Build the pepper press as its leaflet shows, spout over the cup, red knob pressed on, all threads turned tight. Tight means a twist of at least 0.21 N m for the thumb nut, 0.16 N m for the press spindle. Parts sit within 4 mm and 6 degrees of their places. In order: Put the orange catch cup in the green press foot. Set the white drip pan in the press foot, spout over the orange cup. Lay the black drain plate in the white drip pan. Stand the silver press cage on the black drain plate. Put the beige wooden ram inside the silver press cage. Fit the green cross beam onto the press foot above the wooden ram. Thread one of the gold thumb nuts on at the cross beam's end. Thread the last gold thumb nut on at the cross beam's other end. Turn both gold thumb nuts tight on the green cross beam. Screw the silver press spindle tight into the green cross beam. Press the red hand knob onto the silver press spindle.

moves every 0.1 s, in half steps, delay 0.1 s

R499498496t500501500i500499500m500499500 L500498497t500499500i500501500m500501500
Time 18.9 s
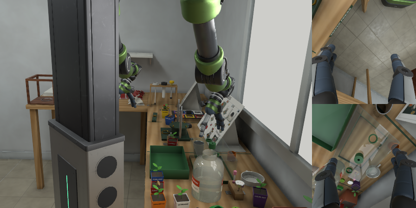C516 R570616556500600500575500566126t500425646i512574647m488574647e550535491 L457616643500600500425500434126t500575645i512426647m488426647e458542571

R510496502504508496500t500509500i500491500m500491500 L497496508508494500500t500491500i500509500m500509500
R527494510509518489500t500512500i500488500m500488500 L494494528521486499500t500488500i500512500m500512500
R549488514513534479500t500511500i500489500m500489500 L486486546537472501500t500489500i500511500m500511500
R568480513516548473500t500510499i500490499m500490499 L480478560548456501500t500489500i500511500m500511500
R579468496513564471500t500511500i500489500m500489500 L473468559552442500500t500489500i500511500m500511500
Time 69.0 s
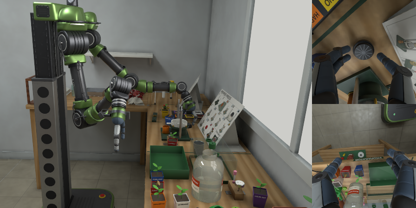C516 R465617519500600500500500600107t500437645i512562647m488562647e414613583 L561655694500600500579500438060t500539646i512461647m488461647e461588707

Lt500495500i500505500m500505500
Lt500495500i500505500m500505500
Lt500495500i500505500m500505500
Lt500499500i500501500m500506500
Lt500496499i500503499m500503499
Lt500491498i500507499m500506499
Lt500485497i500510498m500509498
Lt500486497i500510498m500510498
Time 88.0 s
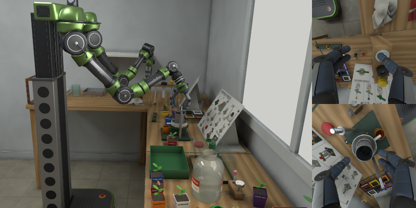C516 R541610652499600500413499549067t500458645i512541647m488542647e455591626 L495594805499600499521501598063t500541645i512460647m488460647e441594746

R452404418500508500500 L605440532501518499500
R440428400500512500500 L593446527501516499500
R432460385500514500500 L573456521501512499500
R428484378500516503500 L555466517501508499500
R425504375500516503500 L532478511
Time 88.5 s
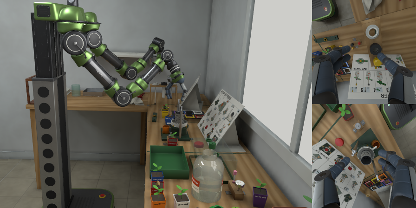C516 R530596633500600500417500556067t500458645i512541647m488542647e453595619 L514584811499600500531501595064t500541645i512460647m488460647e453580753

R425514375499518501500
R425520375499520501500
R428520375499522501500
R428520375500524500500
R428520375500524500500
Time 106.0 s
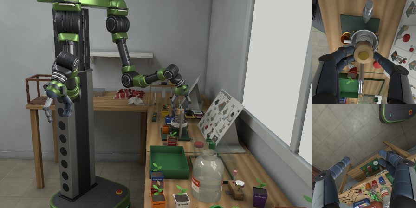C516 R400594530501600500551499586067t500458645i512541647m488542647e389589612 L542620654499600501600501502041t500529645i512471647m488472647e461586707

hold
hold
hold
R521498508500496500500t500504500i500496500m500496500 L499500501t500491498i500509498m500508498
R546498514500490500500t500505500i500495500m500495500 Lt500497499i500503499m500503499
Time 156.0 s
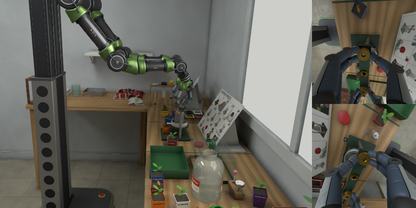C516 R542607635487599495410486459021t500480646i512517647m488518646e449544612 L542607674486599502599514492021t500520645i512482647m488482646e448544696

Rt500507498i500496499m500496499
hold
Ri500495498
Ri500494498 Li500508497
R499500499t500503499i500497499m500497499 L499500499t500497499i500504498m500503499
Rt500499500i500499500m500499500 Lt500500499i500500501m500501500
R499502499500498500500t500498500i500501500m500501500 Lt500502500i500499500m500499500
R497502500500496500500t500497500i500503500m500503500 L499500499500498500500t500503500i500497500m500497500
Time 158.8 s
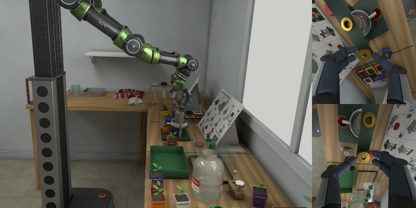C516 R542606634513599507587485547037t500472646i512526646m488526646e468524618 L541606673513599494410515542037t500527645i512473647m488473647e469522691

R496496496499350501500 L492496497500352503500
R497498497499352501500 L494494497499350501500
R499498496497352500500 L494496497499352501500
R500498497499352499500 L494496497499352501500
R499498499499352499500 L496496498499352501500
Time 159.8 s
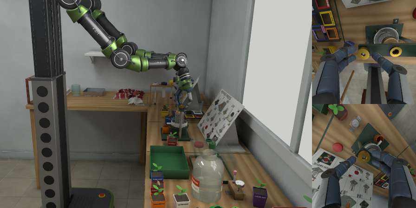C516 R542606634487599508418484554037t500472646i512526646m488526646e451542616 L541606673498599515506515401037t500527645i512473647m488473647e456538698

R501498501499374496500 L500498500499352499500
R500498500499404496500 L500498500499352499500
R500498500500438497500 L500496500499368499500
L501496499499398499500
R497498500501486499500 L501498499500432497500
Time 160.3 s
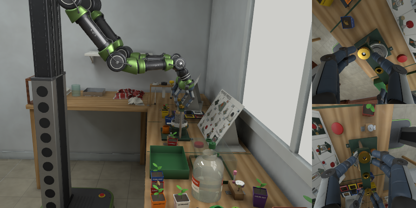C516 R543606635486599499401486495037t500472646i512526646m488526646e448544613 L542606673487599507584515447037t500527645i512473647m488473647e449543698

hold
L497500500
R497498500
hold
hold
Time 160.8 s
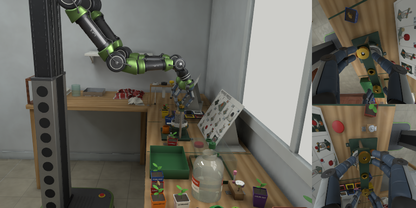C516 R542606634486599499401486492037t500472646i512526646m488526646e448545613 L542606673487599506591514461037t500527645i512473647m488473647e448544697

R497500500t500505500i500496500m500496500 Lt500496500i500505500m500504500
R497504500499502501500t500506500i500495500 L497502500499502501500t500495500i500506500m500505500
Rt500506500m500496500 L497504500499504501500t500495500i500506500m500505500
R499504501t500505500i500495500m500496500 L497504500500506500500t500495500i500505500m500505500
R497502500500504500500i500496500m500496500 L497502500500508500500t500495499i500504499m500504499
R497502500500506500500t500508497i500495499m500495499 L497500500500518500500t500483492i500515494m500513495
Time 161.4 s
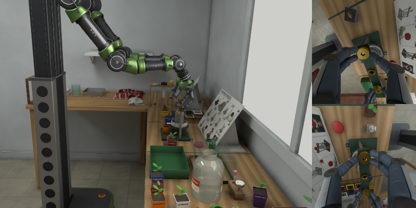C516 R543607635486599499401486493025t500479646i512521647m488521646e449544613 L542606673487599506590514459025t500521645i512479647m488479647e449544697

R499500499500512500500t500522490i500484494m500484494 L496500498500554500500t500479489i500519492m500517493
R499500499500522500500t500532482i500475489m500476489 L494498497500596500500t500485494i500514495m500511496
R497500497500558500500t500527486i500478491m500478491 L494498497499626499500t500481492i500518494m500515495
R494498497500596500500 L493498498499642499500t500475487i500523490m500520492
R493498496499628499500t500526487i500477491m500477491 L493498498496646498500t500470484i500527488m500523490
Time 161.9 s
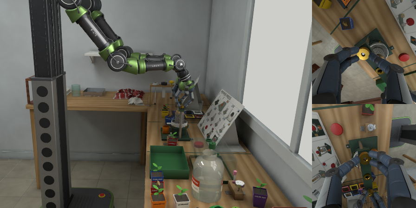C516 R543607634485599502402485513019t500483644i512519646m488520646e449543614 L541607673491599512558515420019t500518643i512481646m488482645e452542698

R493498496499642499500t500527486 L493498498496648498500t500467481i500529486m500525488
R493498496499646499500 L494496500497648500500t500467480i500530485m500527487
R493498498497648500500 L494496500497648500500
R493498498497648500500t500526487i500479491 L494496500497648500500t500468481m500526488
R494498500497648500500 L496496501497648500500
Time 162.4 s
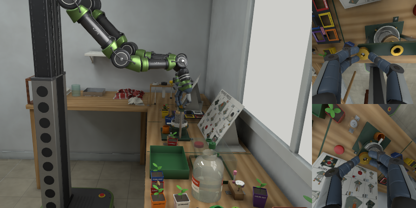C516 R542607634493599514455485588019t500483644i512518646m488519646e456537618 L540607673505599514462515409018t500517643i512481646m488483645e461533697

R493498501497648500500 L496496501497648500500
R493498501499648501500 L497496503499648501500
R494498503499648501500 L497496503500648500500
R494498503500648503500 L497496503500648500500
R494498503500648503500 L499496501500648500500
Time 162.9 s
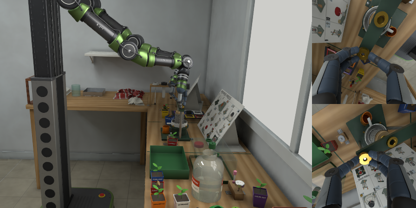C516 R541607634508599512552486584019t500482644i512518646m488519646e466526620 L540607674514599502402514485018t500517643i512481646m488483645e469522693

R496498504501648501500t500526488m500479492 L499496501501650501500
R496498504501648501500 L499498501503650500500
R497498503501648501500 L500498500501650499500
R497498503501648501500 L500498500501648499500
R500498503503648500500 L499498499503648497500
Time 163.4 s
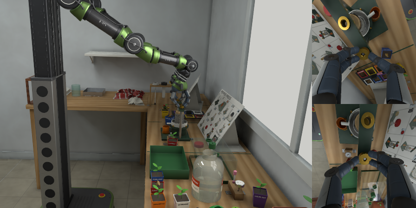C516 R541607635514599499599486500019t500482644i512518645m488519646e470522617 L541607675509599487436515575018t500517643i512481646m488483645e466525690

R500498503501648499500 L500498497503650497500
R501498501501650499500 L500498497503650497500
R501498501503650497500t500526488i500481492 L500498497503650497500
R503498500503650497500 L499498496503650497500
R501498499503648497500 L499498496502650496500
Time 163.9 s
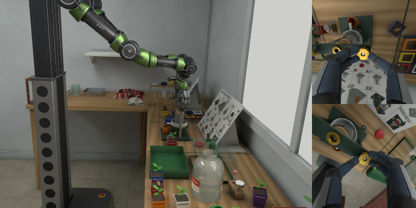C516 R542607635507599486551485415019t500482644i512518645m488519646e461534612 L542607675494599485531516594018t500517643i512481646m488483645e456537691

R501498499503648497500 L497498494502648496500
R503498497503648497500 L497498494502648496500
R502498496503648497500t500525489m500480492 L496502496502644493500
R502498496502648496500 L496502496502620493500
R500500494502644496500 L496502498500588494500
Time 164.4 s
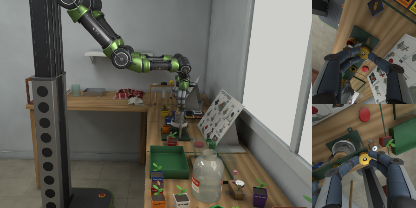C516 R542607635492599487454484412019t500482644i512518645m488518646e452542611 L542606674484599496596517523016t500517643i512483645m488485644e449543695

R500500497502618496500 L496502498500554494500
R500500497500586497500t500525489i500482493m500481492
R499500499500550497500t500524489 Lt500470483
Ri500483493m500482492 Lt500475486i500527487m500523488
hold
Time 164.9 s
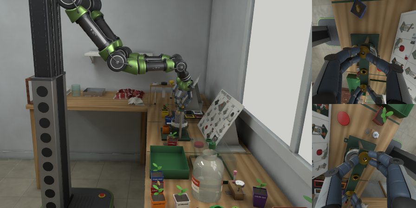C516 R542607635487599495409486460019t500482644i512518645m488518646e449544612 L542606673486599501599514491012t500513640i512482645m488484645e448544696

Rt500523490 Lt500476487i500525488m500522489
hold
Rt500525489i500482493m500481492 Lt500477488i500525489m500521490
Rt500513496i500491497m500490497 Lt500480490i500522490m500518491
Rt500499500i500499500m500499500 L494508503t500493498i500510496m500507496
R497500500500498500500t500498500i500501500m500501500 Lt500509504i500497500m500494501
R497500500500496500500t500498500i500502500m500502500 Lt500515505i500492501m500489501
R499500501500492500500t500497500i500503500m500503500 L494508503501496501500t500517505i500490501m500488502
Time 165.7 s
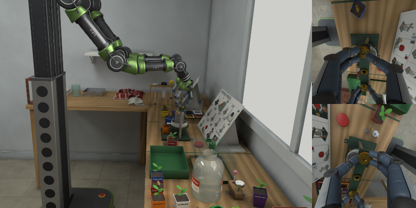C516 R542607635487599495409486461024t500479645i512520646m488520646e449544612 L542606673487599501599513491017t500515641i512480645m488481645e448544696

R500498500500488500500t500495500i500505500m500505500 L497508503500494503500t500518505i500492501m500492501
R499496501500462500500t500494500i500505500 L501498501500490500500t500508502i500497501m500497501
R494494503500422500500t500496500m500503500 L499492501500482500500t500500501
R491492503500386500500 L496492501500458500500t500497499
R493492504500364500500i500501501m500501501 L494492503500418500500
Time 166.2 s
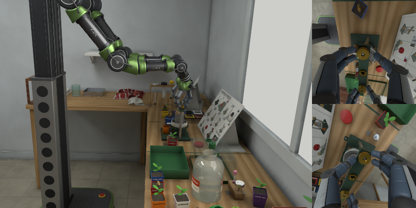C516 R542607635490599489435485426035t500473645i512525646m488525646e450544611 L542607674485599499599515506038t500529646i512473647m488473647e448544696

R494492503501356499500 L496494504500384500500
R497494503503354500500m500501500 L498496504501364499500t500499500
R496498501503352500500 L498498504503356500500
R496498501503352500500 L498498504503354500500
R494496500503354500500 L496498504503354500500
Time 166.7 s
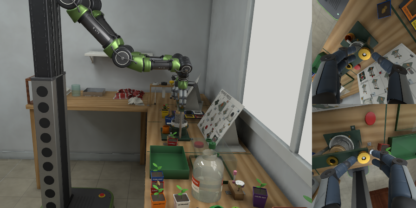C516 R542607635504599486529485405036t500473645i512526647m488526646e458537611 L541606674491599487553515583037t500527645i512473647m488473647e453539692

R493496498501354501500 L494496503503354500500
R492496500501354501500 L491496503503352500500
R492496500501354501500 L493496501503352500500
R493496498501354501500 L493496501501352501500
R493496498500352503500 L493496501501354501500
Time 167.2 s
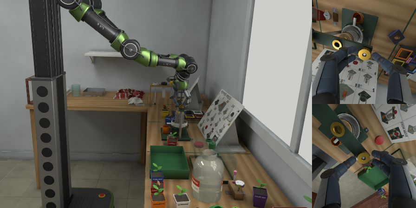C516 R542607634514599495592485465036t500473645i512526647m488526646e467526615 L541606674505599486466515593037t500527645i512473647m488473647e463529690

R493496496500352503500 L492496500501354501500
R493496496499352501500 L490496501501354501500
R493496496499354501500 L492496500501352501500
R494494497499354501500 L490494498500352503500
R496496496499354501500 L492496497500352503500
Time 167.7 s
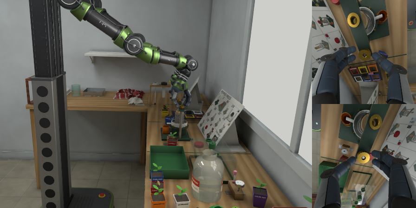C516 R542607634510599510572485568036t500473645i512526647m488526646e468524619 L541606673515599499402515509037t500527645i512473647m488473647e469521691

R496496496499352501500 L493496498500354503500
R497498497499352501500 L494496497500354503500
R499498496499352499500 L496496498499354501500
R499498499499354499500 L497496497499352501500
R500498500499354499500 L497498497499352501500
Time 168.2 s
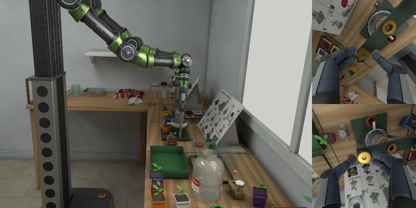C516 R542607634498599515489485598036t500473645i512526647m488526646e458535619 L541606673510599511433515428037t500527645i512473647m488473647e464530696

R500496500499354499500 L497498497499354501500
R500498500499352499500 L499498499499354501500
R500498500499352499500 L500498500500354500500
R501498501499354499500 L501498499500352500500
R501498501500370497500 L501498499499354499500
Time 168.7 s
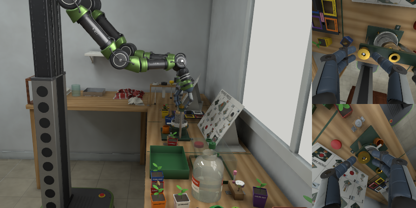C516 R542606634486599506410485541036t500473645i512526647m488526646e450542615 L541606673495599515527515405037t500527645i512473647m488473647e454540698

R501498501500396497500 L500498500499354499500
R500496500500430497500 L500498500499370499500
R499498501501460499500 L501496499499398499500
R497498500 L501496499500432497500
hold
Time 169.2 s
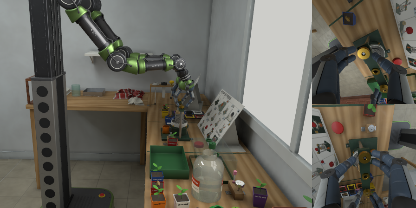C516 R543606635486599499401486493036t500473645i512526647m488526646e449544613 L542606673487599506588514455037t500527645i512473647m488473647e449544697

hold
L496500501500496500500
hold
hold
L497498500
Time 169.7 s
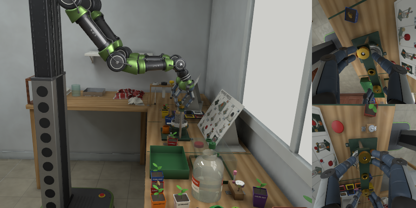C516 R543606635486599499401486493036t500473645i512526647m488526646e449544613 L542606673487599505591514461037t500527645i512473647m488473647e448544697

hold
R497500500499500499500t500504501i500494500m500496501 Lt500495500i500506500m500506500
L497500500
R497502500t500504500i500494499m500495500 L497502500500502500500t500495500i500506500m500506500
R497502500t500506500i500496500m500494500 L497504500500504500500i500502500m500502500
R497504500500502500500t500512496i500491497m500490497 L497504500501508499500t500488496i500510497m500509497
R497502500500504500500t500526488i500479492m500480492 L499502499501512499500t500476489i500520492m500519492
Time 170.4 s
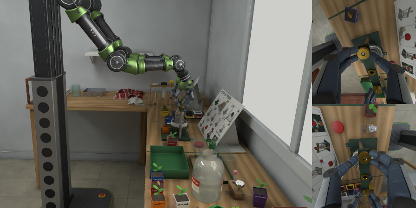C516 R542607635486599499401486493024t500479646i512520647m488521647e448544613 L542607673487599505591514460025t500521645i512479647m488479647e449544697

R499500499500506500500m500481492 L497500497500536500500t500477489i500520492m500519492
R499500499500510500500t500522490m500481493 L494500497500576500500t500481492i500518494m500516495
R499500499500532500500t500522490i500480492 L494498497500614500500t500481492i500520493m500516495
R497498497500570500500t500523489m500479492 L494500497499636499500t500476489i500523491m500519493
R496498496499606499500t500524488i500478491m500478491 L494500497497646500500t500473486i500525489m500521491
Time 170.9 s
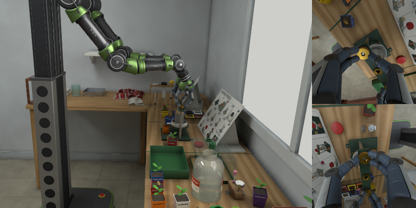C516 R543607634486599500401486503020t500482644i512518646m488519646e449544614 L541607673490599512565515426019t500518644i512481646m488483646e451542698

R496500496499630499500 L494500500497648500500t500472485i500526488m500522490
R494500497499642499500 L494500500497650500500t500473486i500526489m500521491
R494500497499648499500 L494500500497650500500t500474487i500525489
R494500497499650499500 L496500501497650500500
R494500497499650499500 L496500501497650500500
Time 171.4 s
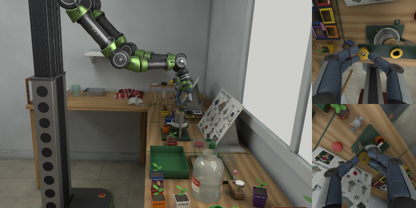C516 R542607634492599512442485580019t500481644i512517646m488519646e454539618 L541607673505599515470516406018t500517643i512481646m488483646e460534697

R496500498497650500500 L496500501497650503500
R494500500499650501500 L497500503499650501500
R496500501499650501500 L499500501500650503500
R496500501500650500500 L499500501500650503500
R496498501500650500500 L499500501501650501500
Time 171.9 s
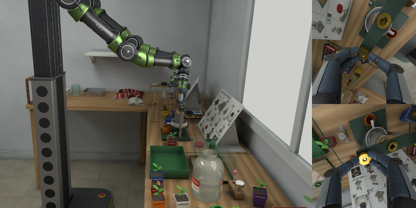C516 R541607634507599513539486591019t500482644i512516646m488519646e465528620 L540607674515599503404515478018t500518643i512481646m488483645e470521693

R496498501501650501500 L499500501501650501500t500472485i500526489m500522490
R496498501501650501500t500526488m500477491 L499500501501650501500t500471484m500522490
R497498503501650501500m500477490 L500500500503650500500t500470484i500527488m500523490
R497500503501650501500 L500500500503650500500
R499500501503650500500 L499500499503650497500
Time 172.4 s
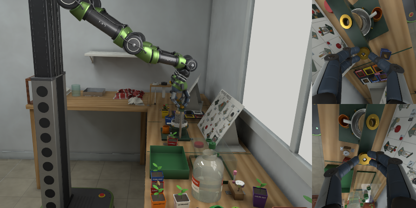C516 R541607635515599500598485513019t500481644i512516646m488519646e470522617 L541607675510599489431515571018t500518643i512482646m488484645e467524690

R499500501503650500500 L499500499503650497500
R499500501504650499500 L500502497504650499500i500523490m500520491
R500500500504650499500 L500502497504650499500
R500500500504650499500 L500502497504650499500t500471485
R500500500504650499500 L499504496504652496500
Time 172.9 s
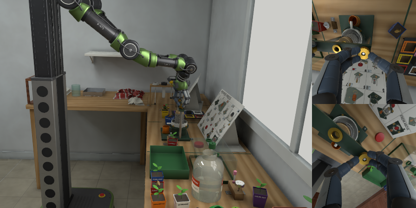C516 R542607635509599487561484422019t500481644i512516646m488519646e463532613 L542607674495599484526516595016t500518643i512484645m488485645e456536691

R501500499504650499500 L499504496503652494500t500472486i500522491m500519492
R500500497503650497500t500525489m500478491 L497502494503648494500
R500500497503650497500 L497502494502644496500
R500500497502650496500 L499502496500626494500
R500500497502650496500 L497502497500598494500t500473487i500521492m500518493
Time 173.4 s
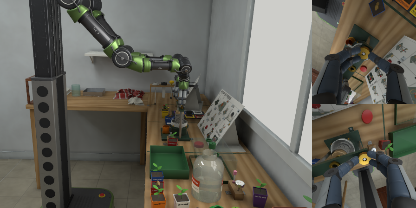C516 R542607635494599485464484408019t500481644i512516645m488519646e453541611 L542607674484599496595516527016t500518644i512484645m488485645e450542695

R500500497503634494500t500524489i500482492m500479491 L497502497500564494500
R499500499503604494500 L497504500t500475487i500521491m500518492
R499500499502568496500t500523490i500483493m500480492 Lt500483492i500520492m500517492
R499500501500536497500 Lt500487495i500516494m500514494
Lt500491497i500514495m500511495
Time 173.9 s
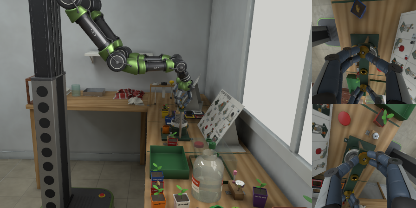C516 R542607634487599494409486460019t500481644i512515645m488518646e449544612 L542606673486599501599514491011t500512641i512482646m488484646e448544696

Ri500484493 Lt500493498i500512496m500509496
Lt500495499i500510496m500508496
Li500509497m500507497
Rt500517493i500488495m500485494 Lt500496500m500506497
R499502501t500506498i500496498m500495498 Lt500501501i500505498m500502498
R497502503500498500500t500499500i500501500m500501500 L494510503t500509503i500498500m500495500
